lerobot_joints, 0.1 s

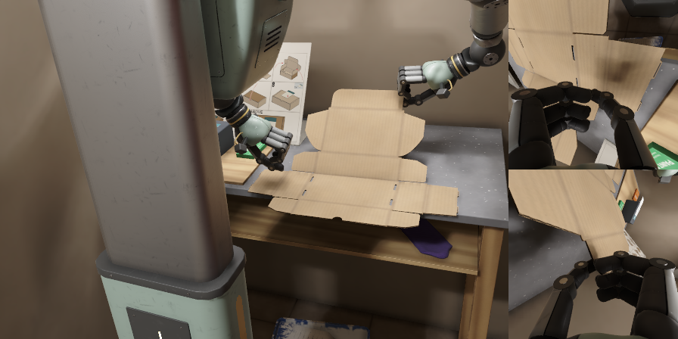R joints 76 38 -108 45 -42 64 5, 637 -240 147, -1 83 -56, -34 52 78, 0, tips 0 0 145, 23 11 109, 0 11 108, -23 11 109. L joints 75 35 -125 117 -17 -27 58, 387 9 51, 18 -51 -84, 5 86 -51, 0, tips 0 2 146, 23 -11 108, 0 -12 108, -23 -11 108. Torso joints 840. Base. Camera -622 -414 594, 80 39 -45, 39 -91 -9
{"right_j1.pos": 75.5, "right_j2.pos": 37.6, "right_j3.pos": -107.9, "right_j4.pos": 44.9, "right_j5.pos": -41.7, "right_j6.pos": 64.3, "right_j7.pos": 5.1, "right_grip.pos": 0, "right_thumb_x.pos": 0.0, "right_thumb_y.pos": 0.3, "right_thumb_z.pos": 145.0, "right_index_x.pos": 23.0, "right_index_y.pos": 11.1, "right_index_z.pos": 108.5, "right_middle_x.pos": 0.0, "right_middle_y.pos": 11.2, "right_middle_z.pos": 108.3, "right_ring_x.pos": -23.0, "right_ring_y.pos": 11.1, "right_ring_z.pos": 108.5, "left_j1.pos": 75.3, "left_j2.pos": 35.1, "left_j3.pos": -125.4, "left_j4.pos": 116.7, "left_j5.pos": -16.6, "left_j6.pos": -27.5, "left_j7.pos": 57.7, "left_grip.pos": 0, "left_thumb_x.pos": 0.0, "left_thumb_y.pos": 2.1, "left_thumb_z.pos": 145.7, "left_index_x.pos": 23.0, "left_index_y.pos": -11.1, "left_index_z.pos": 108.3, "left_middle_x.pos": 0.0, "left_middle_y.pos": -11.6, "left_middle_z.pos": 108.1, "left_ring_x.pos": -23.0, "left_ring_y.pos": -11.1, "left_ring_z.pos": 108.3, "t1.pos": 839.9, "forward.pos": 0.0, "left.pos": 0.0, "turn_left.pos": 0.0}

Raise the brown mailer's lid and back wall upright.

{"right_j1.pos": 75.5, "right_j2.pos": 37.6, "right_j3.pos": -107.9, "right_j4.pos": 44.8, "right_j5.pos": -41.7, "right_j6.pos": 64.3, "right_j7.pos": 5.1, "right_grip.pos": 0, "right_thumb_x.pos": 0.0, "right_thumb_y.pos": -0.2, "right_thumb_z.pos": 145.2, "right_index_x.pos": 23.0, "right_index_y.pos": 10.9, "right_index_z.pos": 108.7, "right_middle_x.pos": 0.0, "right_middle_y.pos": 12.0, "right_middle_z.pos": 108.2, "right_ring_x.pos": -23.0, "right_ring_y.pos": 10.9, "right_ring_z.pos": 108.7, "left_j1.pos": 71.8, "left_j2.pos": 36.9, "left_j3.pos": -123.4, "left_j4.pos": 113.4, "left_j5.pos": -17.0, "left_j6.pos": -23.7, "left_j7.pos": 54.9, "left_grip.pos": 0, "left_thumb_x.pos": 0.0, "left_thumb_y.pos": 0.4, "left_thumb_z.pos": 145.0, "left_index_x.pos": 23.0, "left_index_y.pos": -11.5, "left_index_z.pos": 108.2, "left_middle_x.pos": 0.0, "left_middle_y.pos": -11.6, "left_middle_z.pos": 108.4, "left_ring_x.pos": -23.0, "left_ring_y.pos": -11.5, "left_ring_z.pos": 108.2, "t1.pos": 839.7, "forward.pos": 0.0, "left.pos": -0.1, "turn_left.pos": 0.0}
